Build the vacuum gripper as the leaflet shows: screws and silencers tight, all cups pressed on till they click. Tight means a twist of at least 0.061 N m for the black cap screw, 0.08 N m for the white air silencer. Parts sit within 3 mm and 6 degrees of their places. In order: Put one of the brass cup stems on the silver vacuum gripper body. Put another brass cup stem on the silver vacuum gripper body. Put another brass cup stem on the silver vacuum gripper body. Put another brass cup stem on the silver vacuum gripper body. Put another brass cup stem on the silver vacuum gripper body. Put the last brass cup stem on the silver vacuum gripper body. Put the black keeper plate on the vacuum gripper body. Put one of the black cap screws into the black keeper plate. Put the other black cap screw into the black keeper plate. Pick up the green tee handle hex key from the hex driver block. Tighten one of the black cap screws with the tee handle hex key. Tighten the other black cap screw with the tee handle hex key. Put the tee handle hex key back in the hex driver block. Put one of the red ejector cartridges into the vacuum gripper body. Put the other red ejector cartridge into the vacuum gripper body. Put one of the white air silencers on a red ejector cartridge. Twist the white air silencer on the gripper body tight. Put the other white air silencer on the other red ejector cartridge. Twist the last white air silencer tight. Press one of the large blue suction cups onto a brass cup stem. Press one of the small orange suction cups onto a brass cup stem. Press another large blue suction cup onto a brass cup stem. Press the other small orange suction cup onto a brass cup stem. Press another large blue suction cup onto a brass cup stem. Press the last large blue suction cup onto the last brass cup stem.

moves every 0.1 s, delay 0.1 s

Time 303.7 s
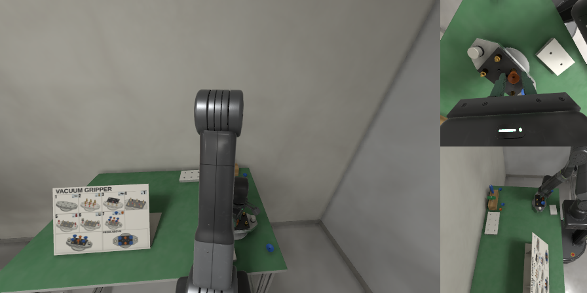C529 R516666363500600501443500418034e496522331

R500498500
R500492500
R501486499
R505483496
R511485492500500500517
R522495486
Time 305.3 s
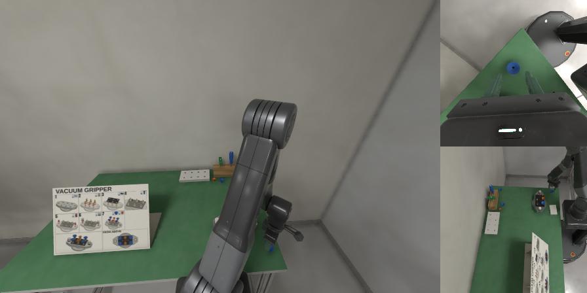C529 R552675343499600501443500418051e525529332

hold
hold
hold
hold
R499503500
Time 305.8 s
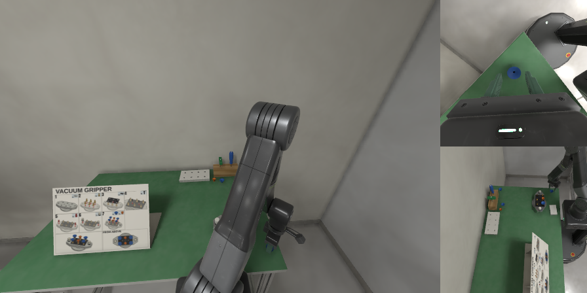C529 R553677342500600500443500418051e527530334

R498506499
R498511499
R499514499
R499513500
R499508500
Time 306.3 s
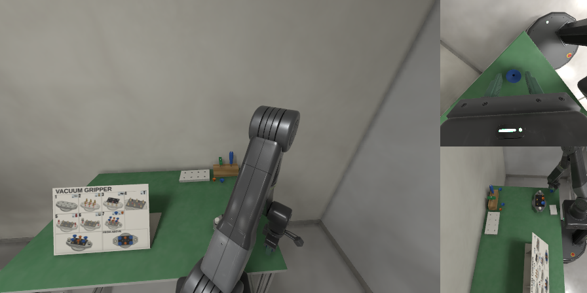C529 R553682342500600500443500418051e530533338

R499503499
hold
hold
R499500500500500500460
R499500500500500500460
R499499500500500500460
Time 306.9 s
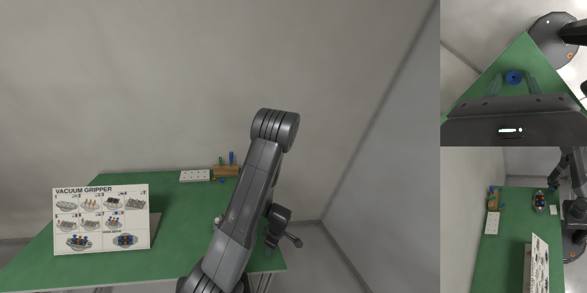C529 R553684342500600500443500418051e531535340

hold
hold
R499500499500500500466
R499499499
R499494499
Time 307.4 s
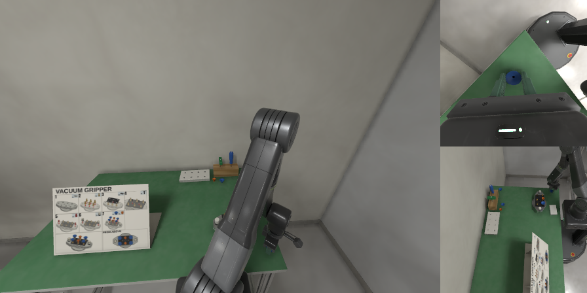C529 R553684342500600500443500418033e531535340

R499487500
R495476505
R491467512
R483466521
R477470529
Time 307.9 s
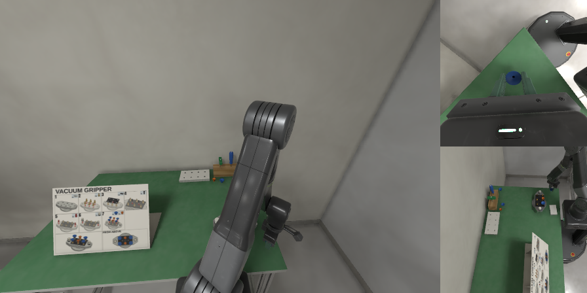C529 R551674345500600500443500418033e523528333

R473475535
R472479537
R471482538
R471485539
R473493536
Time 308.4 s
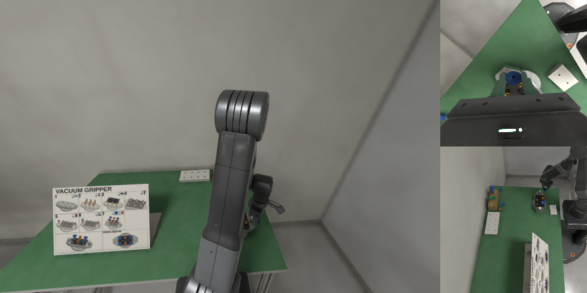C529 R537661363500600500443500418033e507522328

R477500530
R485506519
R493509509
R498507502
R499502500500500500500
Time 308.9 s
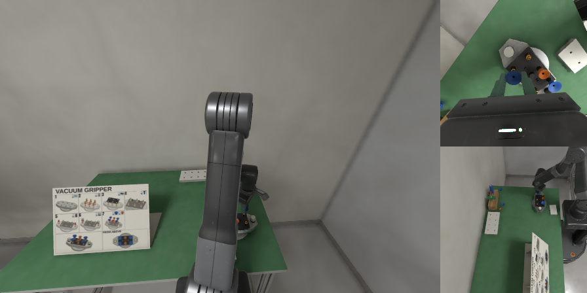C529 R527661376500600500443500418033e502524334

hold
hold
R500500499
R500502499
R500504499
R499505499
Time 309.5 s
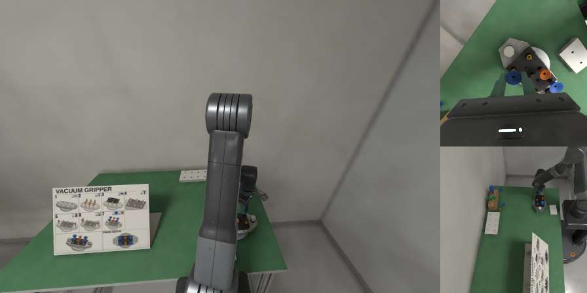C529 R527662377500600500443500418033e502525335

R499505499
R499505499
R500505499
R500505499
R500505499
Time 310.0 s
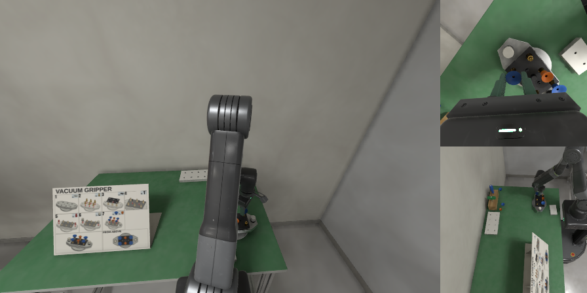C529 R527665377500600500443500418033e502526338

R500507499
R500509499
R500509499
hold
R500507499
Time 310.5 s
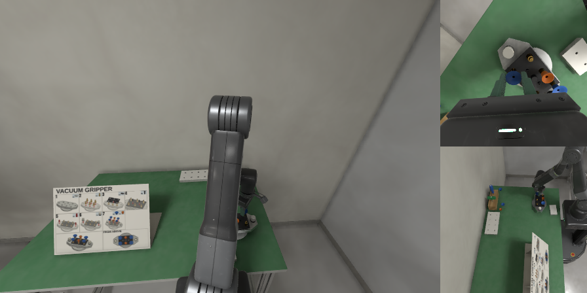C529 R527666377500600500443500418033e503527339

R500504499
R500502499
R500499499
R500498499
hold
hold
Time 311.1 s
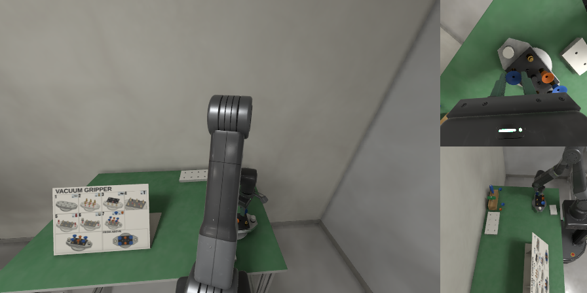C529 R527666376500600500443500418033e503526338

R500499499
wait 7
R500499499500500500510
hold
hold
hold
hold
hold
R499499499
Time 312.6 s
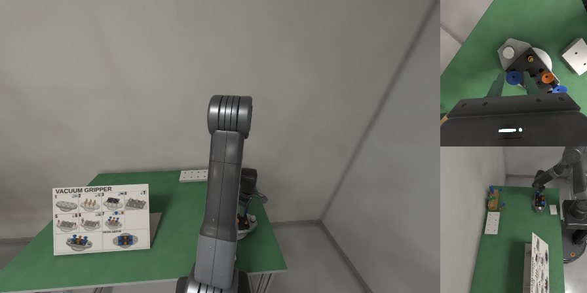C529 R527666377500600500443500418043e503526338

R499492499
R499485500
R496482506501497499500
R492483514501493498500
R485490526501489497500
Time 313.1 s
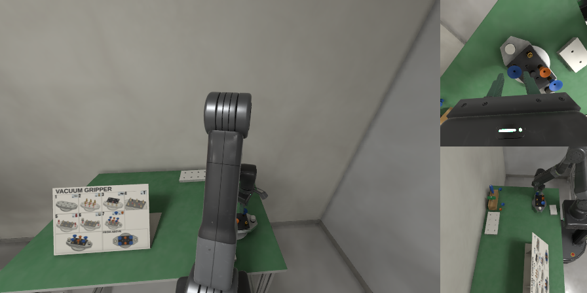C529 R526660379500600501446501416043e501524334

R479499536501486497500
R476505543501485496500
R476508544501484496500
R476509543501484496500
R476509543501484496500
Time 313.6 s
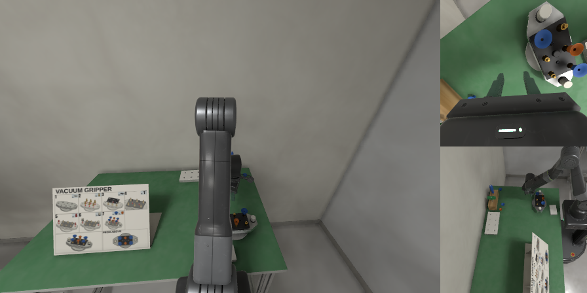C529 R515661399507600503471505404043e494528342

R476509543501483496500
R476509543501484496500
R476509542500484496500
R476509543500484496500
R476510543500484495500
